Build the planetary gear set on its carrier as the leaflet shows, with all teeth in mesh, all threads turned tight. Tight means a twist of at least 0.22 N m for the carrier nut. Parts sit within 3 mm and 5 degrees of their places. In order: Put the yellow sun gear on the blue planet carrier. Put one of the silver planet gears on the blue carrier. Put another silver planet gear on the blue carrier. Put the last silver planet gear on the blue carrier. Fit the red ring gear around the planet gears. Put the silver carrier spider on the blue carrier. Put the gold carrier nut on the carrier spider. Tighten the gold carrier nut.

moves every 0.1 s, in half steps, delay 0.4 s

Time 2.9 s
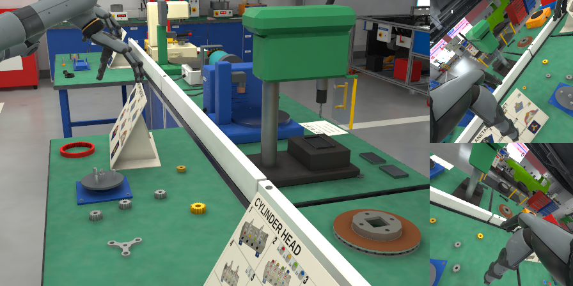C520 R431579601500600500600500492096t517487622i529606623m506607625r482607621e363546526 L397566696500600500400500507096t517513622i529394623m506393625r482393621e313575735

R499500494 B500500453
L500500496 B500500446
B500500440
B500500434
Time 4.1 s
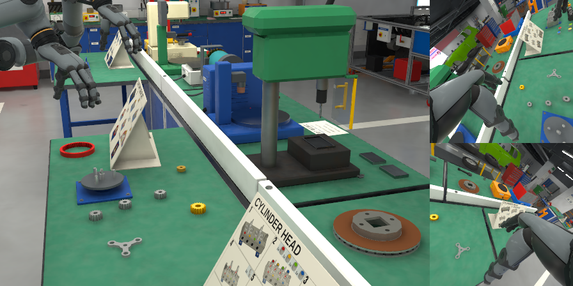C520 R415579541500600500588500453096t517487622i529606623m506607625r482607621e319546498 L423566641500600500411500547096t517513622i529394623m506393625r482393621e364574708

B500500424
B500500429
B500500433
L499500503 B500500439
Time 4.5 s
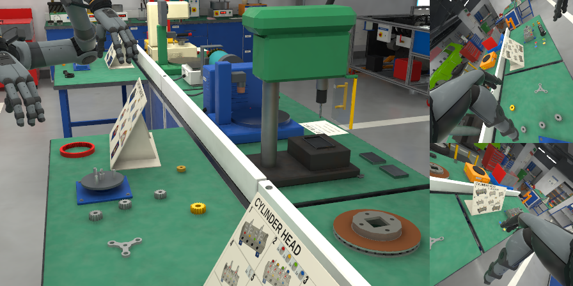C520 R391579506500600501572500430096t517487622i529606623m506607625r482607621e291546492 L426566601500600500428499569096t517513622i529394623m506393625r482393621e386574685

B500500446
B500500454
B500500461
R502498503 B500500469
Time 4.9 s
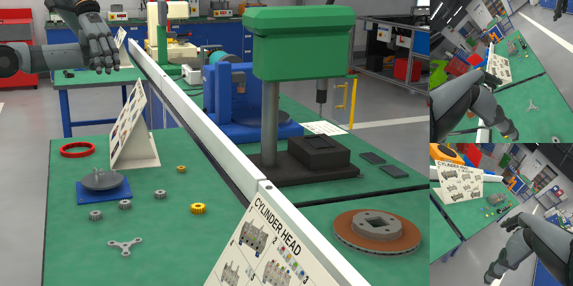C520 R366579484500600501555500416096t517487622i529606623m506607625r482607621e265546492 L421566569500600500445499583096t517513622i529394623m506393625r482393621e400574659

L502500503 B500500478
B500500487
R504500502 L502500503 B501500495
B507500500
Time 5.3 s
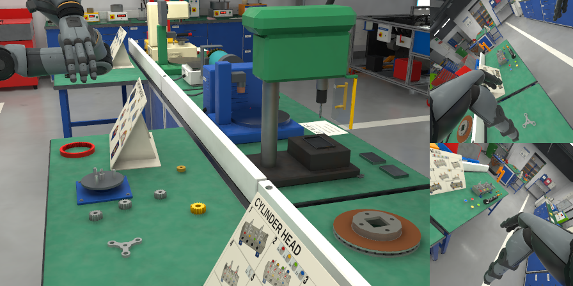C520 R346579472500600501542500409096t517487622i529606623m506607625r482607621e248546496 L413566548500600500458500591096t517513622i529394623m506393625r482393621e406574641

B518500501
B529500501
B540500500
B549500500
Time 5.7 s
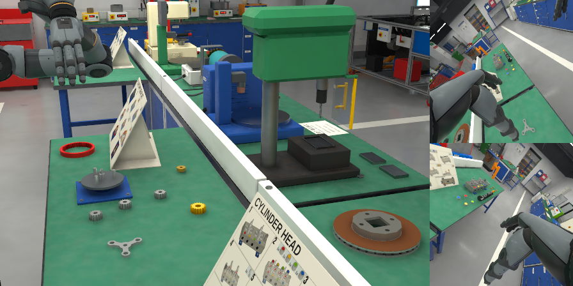C520 R340579470500600501537500407096t517487622i529606623m506607625r482607621e243546497 L410566543500600500462500592096t517513622i529394623m506393625r482393621e407575635

B556500500
L501500497 B559500500
B561500500
B561500501
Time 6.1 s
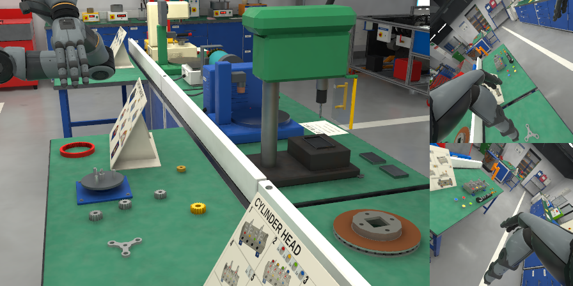C520 R345579460500600500538500407096t517487622i529606623m506607625r482607621e248546486 L415565533500600500462500592096t517513622i529394623m506393625r482393621e412575624

B558500501
B552500500
B545500500
B536500500
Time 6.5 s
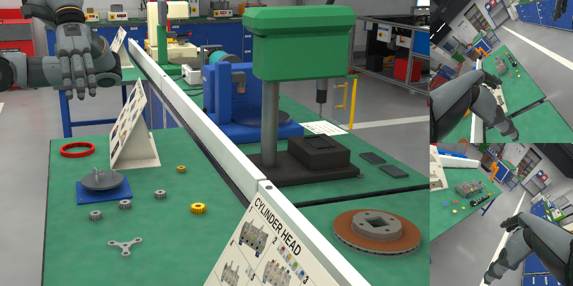C520 R355579435500600500538500407096t517487622i529606623m506607625r482607621e257546463 L425566508500600500462500592096t517513622i529394623m506393625r482393621e422575601

B525500500
B513500500
B504500502
B500500508
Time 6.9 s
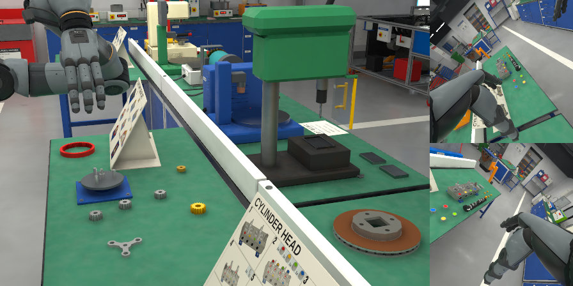C520 R364580413500600501538501407096t517487622i529606623m506607625r482607621e267546441 L434566486500600501462499592096t517513622i529394623m506393625r482393621e430574579

B499500516
B499500526
L504502500 B500500534
R504502500 B500500541
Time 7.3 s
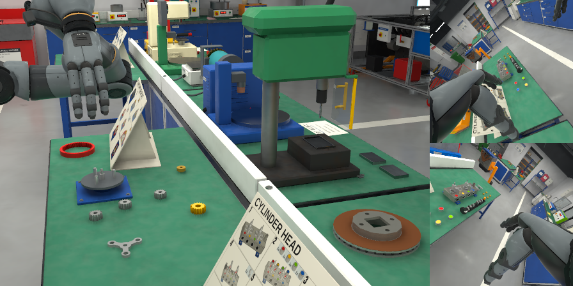C520 R367580406500600501538501407096t517487622i529606623m506607625r482607621e269546434 L437566480500600501462499592096t517513622i529394623m506393625r482393621e433574573

R504500502 B500500548
B500500555
L499498505 B500500561
B500500565
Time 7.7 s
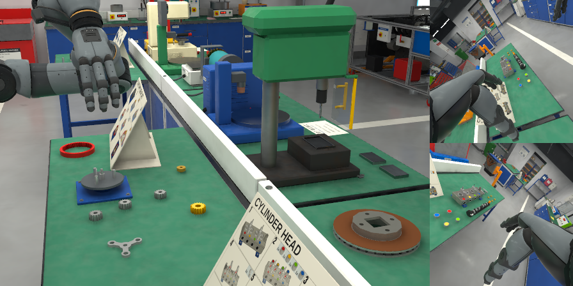C520 R376579412500600501544500410096t517487622i529606623m506607625r482607621e277546432 L441566490500600500455500589096t517513622i529394623m506393625r482393621e431575582

R501500502 B500500570
B500500575
B500500578
R499498503 L499500503 B500500580
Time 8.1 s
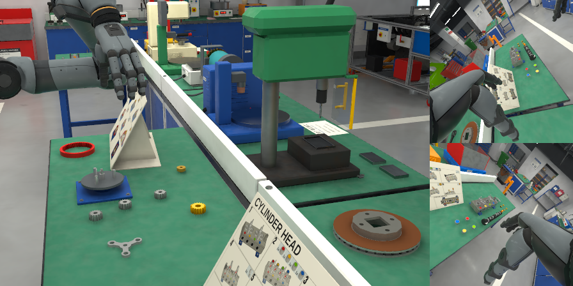C520 R394579423500600501556500417096t517487622i529606623m506607625r482607621e296546429 L447566509500600500443500582096t517513622i529394623m506393625r482393621e423575602

B500500582
B500500583
B500500583
B500500581
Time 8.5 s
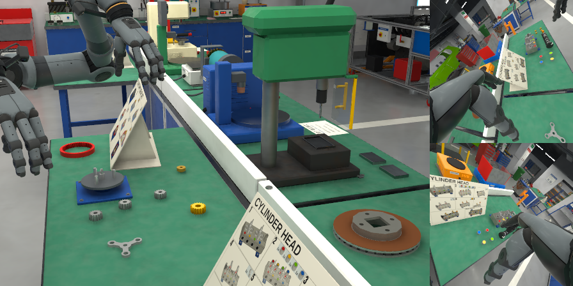C520 R422579449500600501575501434096t517487622i529606623m506607625r482607621e322546430 L452566545500600500425500566096t517513622i529394623m506393625r482393621e408575626

B500500578
B500500575
B500500572
B500500567
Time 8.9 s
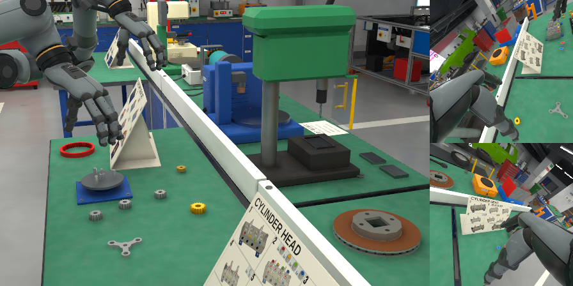C520 R443579481500600501589501454096t517487622i529606623m506607625r482607621e351546438 L448566582500600500411500545096t517513622i529394623m506393625r482393621e384575649

B500500562
B500500555
B500500549
R500500496 B500500542
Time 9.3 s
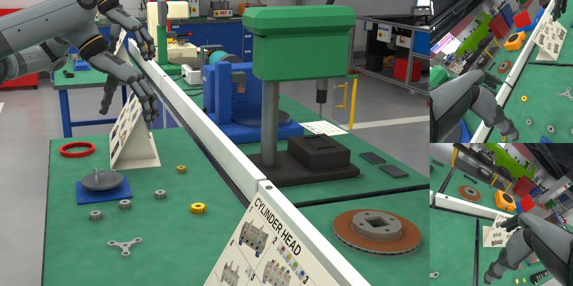C520 R454579514500600500597500476096t517487622i529606623m506607625r482607621e374546452 L435566614500600500403500523096t517513622i529394623m506393625r482393621e359575665

L501498497 B500500535
B500500526
L501500497 B500500518
R500500496 L501500495 B500500510
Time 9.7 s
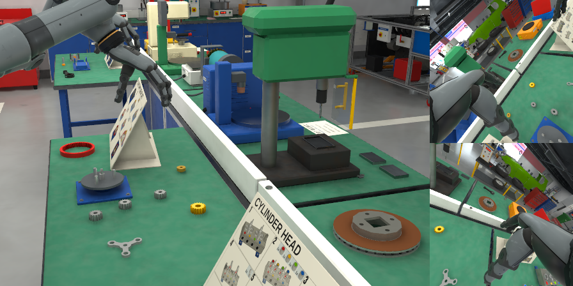C520 R457579541500600500600500493096t517487622i529606623m506607625r482607621e390546465 L421566636500600500400500506096t517513622i529394623m506393625r482393621e337575672

hold
hold
hold
hold
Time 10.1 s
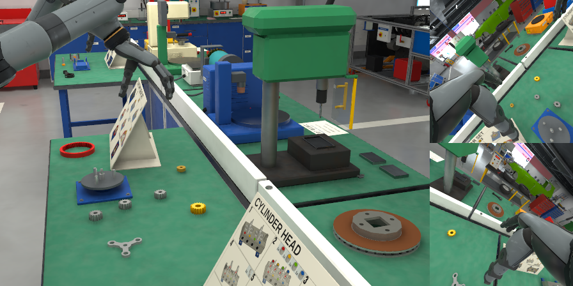C520 R457579554500600500600500502096t517487622i529606623m506607625r482607621e396546472 L413566645500600500400500497096t517513622i529394623m506393625r482393621e326575674

hold
hold
Lm500505500r500501500
Lm500529496r502518501
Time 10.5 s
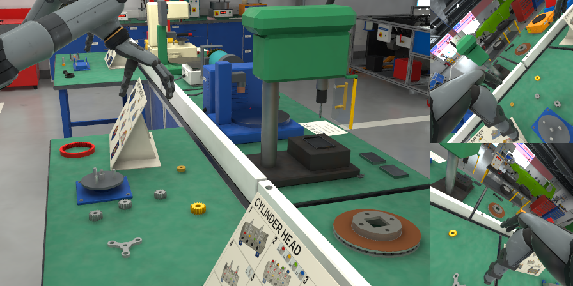C520 R457579554500600500600500503096t517487622i529606623m506607625r482607621e397546473 L413566645500600500400500497096t517513622i529394623m506393625r482393621e325575675

Lm500553478r504547491
Li500501500m500554461r505563462
Lm500533456r503547446
Lm500512471
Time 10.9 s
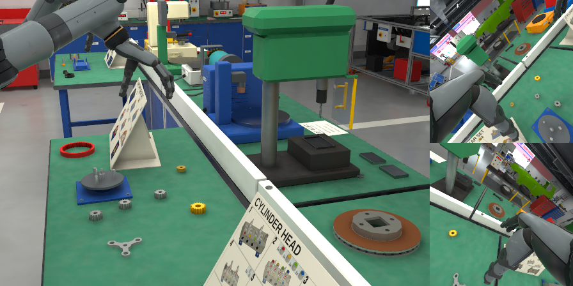C520 R457579554500600500600500503096t517487622i529606623m506607625r482607621e397546472 L413566645500600500400500497096t517513622i529394623m506393625r482393621e325575675

Lm500503487
Lm500501496r500499494
R499500498 L502502499t500498501i499506502
R495500487 L511510498t500493502i499513502
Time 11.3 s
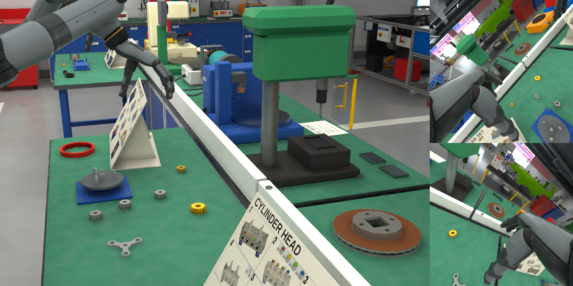C520 R457579554500600500600500503096t517487622i529606623m506607625r482607621e397546472 L413566645500600500400500497072t517513622i529395624m506453588r487458588e325575675

R490500471500502500500 L523524500t500489502i499516501
R483500447500508500500 L540544497t500490501
R474500425500514500500 L556560492t500488500i500502499
R467498410500518500500 L566572489t500490500i500503500
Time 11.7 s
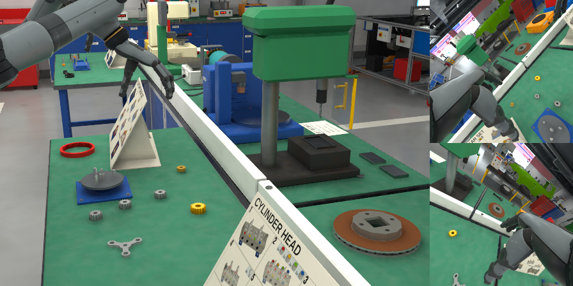C520 R457579554500600500600500503096t517487622i529606623m506607625r482607621e397546472 L413566645500600500400500497071t517513622i529395624m506456575r487460567e325575675

R464498405501520502500 L570580484t500492501i499511500m500500499
R462500401501520502500 L570584481499502498500t500499500i500502500m500500499
R464500400498520501500 L570584481t500498500i500503500m500501500
R465498402498520501500 L568584481t500500499i501496500m500500501e546508496
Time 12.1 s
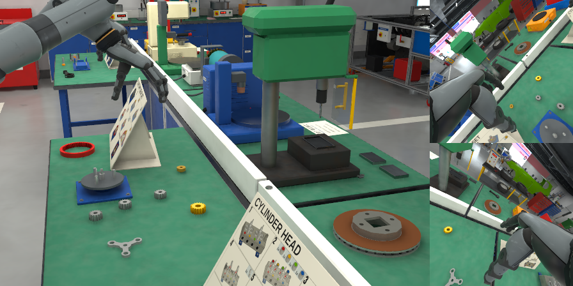C520 R453579543500600500600500497096t517487622i529606623m506607625r482607621e393546463 L422575645499600500400499497050t517500624i527411625m506456575r487459566e326573675

R465498402499520503500 L567584476
R465500402499520503500 L566586470
R465500402498520501500 L564586467
R462498401498520501500 L563586460501502497500
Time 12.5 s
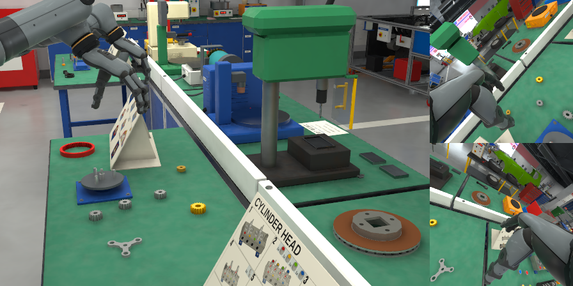C520 R445579522501600501598500482096t517487622i529606623m506607625r482607621e382546446 L437593641498600500400498498042t517494624i527416625m506456574r487459566e331564674

R462498401500520500500 L559586458
R465500407500518500500 L558586456
R469500421499516503500 L558586456
R478500443499510503500 L556588453
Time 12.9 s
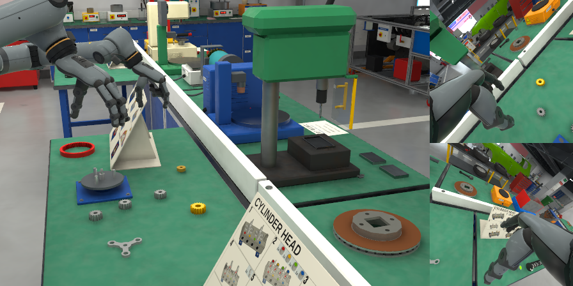C520 R437579500500600500594500467096t517487622i529606623m506607625r482607621e366545433 L451612635498600499400498498042t517493623i527414625m506456575r487459566e345579671

R487500463498506501500 L553588452501502497500
R496500481498502501500 L550586451
L549586450
L546586445e540536442
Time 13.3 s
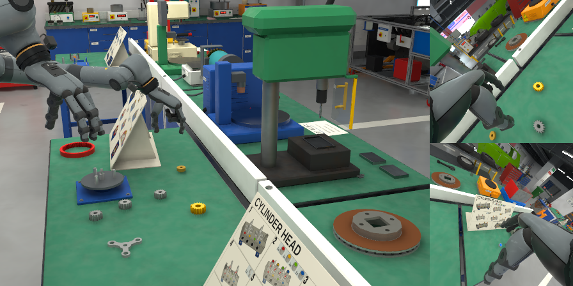C520 R429579480500600500589500454096t517487622i529606623m506607625r482607621e348544426 L464631626499600500400499499042t517493623i527414625m506456575r487459566e358592663

R500500500 L542586442e539532437
L538580443e534530436
L530572449
L520556463
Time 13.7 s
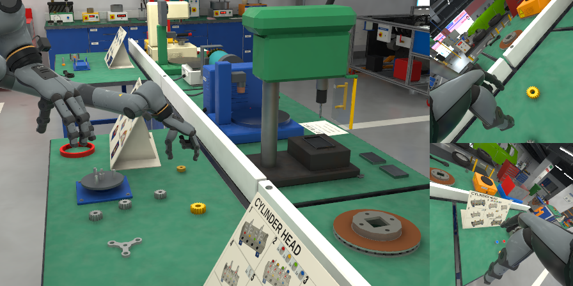C520 R427579475500600500588500452096t517487622i529606623m506607625r482607621e343544425 L475650616499600500400499499042t517493623i527414625m506456575r487459566e368602651

R498498501 L512538477
L505520488499502498500
L501506497
hold
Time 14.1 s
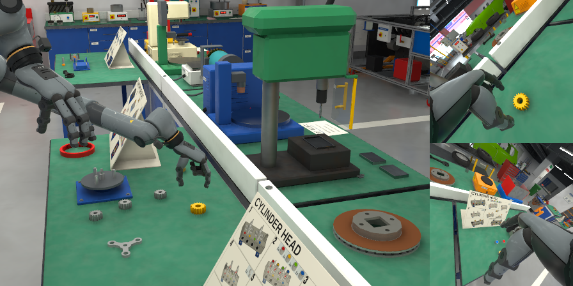C520 R428579475500600500588500452096t517487622i529606623m506607625r482607621e343544425 L483668604499600500400499499042t517493623i527414625m506456575r487459566e376608638

hold
L502512499
L503524498501498497500
L505534497
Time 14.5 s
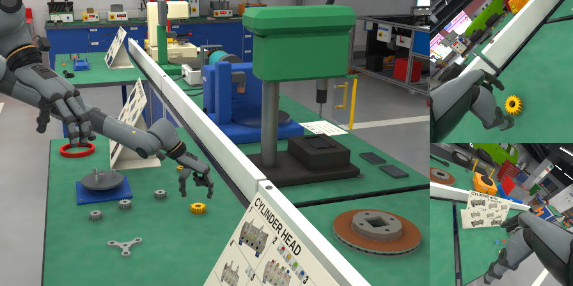C520 R427579475500600500588500452096t517487622i529606623m506607625r482607621e343544425 L485673601499600500400499500042t517493623i527414625m506456575r487459566e377610633

L503538498
L503532501
L500526500
L500514500
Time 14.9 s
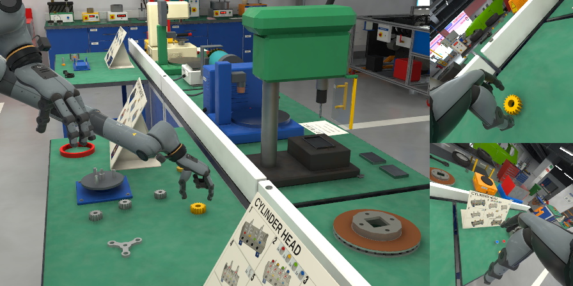C520 R427579475500600500588500452096t517487622i529606623m506607625r482607621e343544425 L485675601500600500400500500042t517493623i527414625m506456575r487459566e377611632

hold
hold
Lt500497500i500503500
Lt500495500i500505500
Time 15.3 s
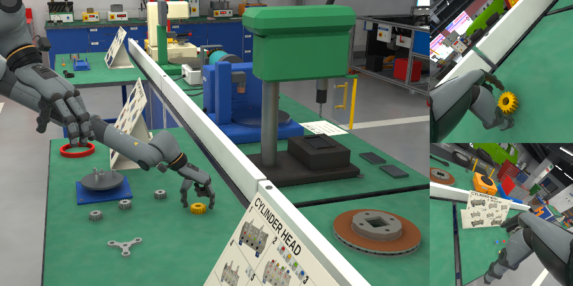C520 R427579475500600500588500452096t517487622i529606623m506607625r482607621e343544425 L486682601500600500400500499042t517493623i527414625m506456575r487459566e378613628

hold
Lt500496500i500505500
Lt500497500i500505500
Li500505500
Lt500497500i500505500
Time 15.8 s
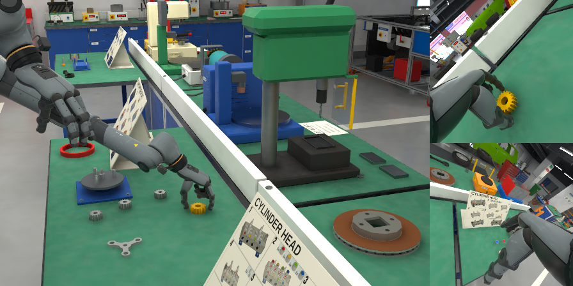C520 R427579475500600500588500452096t517487622i529606623m506607625r482607621e343544425 L486683601501600500400501499037t517490623i527418625m506456575r487459566e378613628

Lt500497500i500505500
Lt499496500i500500499
Lt499500500i500501500
Lt500493500i499508499m500500498r500500499
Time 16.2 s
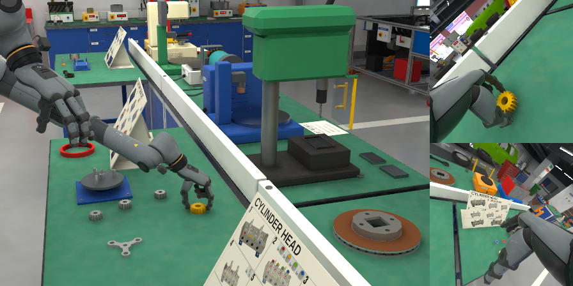C520 R427579475500600500588500452096t517487622i529606623m506607625r482607621e343544425 L486683601501600500400501499031t517487623i526423625m506456575r487459566e378613628

Lt501486498i499516497m500500497r500500497
Lt502482497i499519496
Lt502482497m500500497r500500497
Lt503481497i499519496m500500497r500500497
Lm500500497
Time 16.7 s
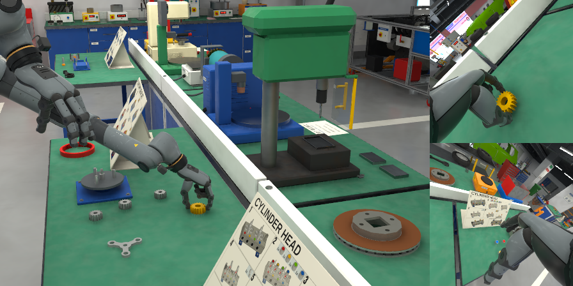C520 R427579475500600500588500452096t517487622i529606623m506607625r482607621e343544425 L486683601501600500400501499029t517486624i526424625m506456575r487459566e378613628

Lm500500497r500500497
L498498501m500500497r500500497
L494486506t503486498i499513497m500500497
L488472514t502491499i499508498m500500497r500499497
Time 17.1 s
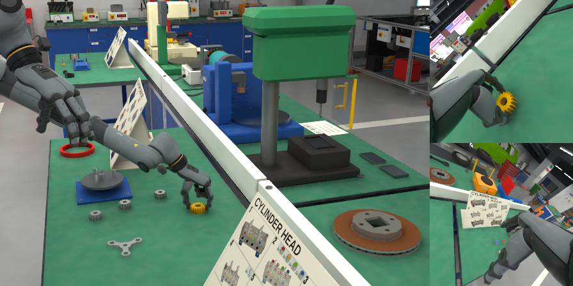C520 R427579475500600500588500452096t517487622i529606623m506607625r482607621e343544425 L486683601501600500400501499026t516484623i526427625m506456571r487459563e378613628

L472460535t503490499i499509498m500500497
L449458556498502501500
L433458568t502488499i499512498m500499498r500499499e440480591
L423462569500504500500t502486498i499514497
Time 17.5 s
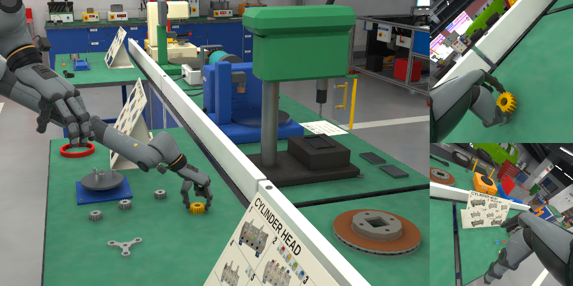C520 R428579475500600500588500452096t517487622i529606623m506607625r482607621e343544425 L486682601501600500400501499026t516484624i526427625m506456567r487459559e377613629

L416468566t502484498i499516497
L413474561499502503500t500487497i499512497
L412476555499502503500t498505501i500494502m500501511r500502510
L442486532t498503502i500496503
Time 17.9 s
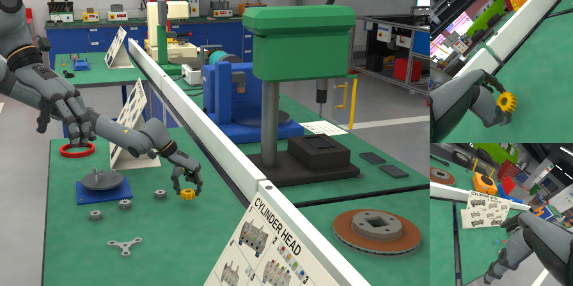C520 R427579475500600500588500452096t517487622i529606623m506607625r482607621e343544425 L476674612501600500400501500027t517484624i526426625m506456564r487458557e368611645

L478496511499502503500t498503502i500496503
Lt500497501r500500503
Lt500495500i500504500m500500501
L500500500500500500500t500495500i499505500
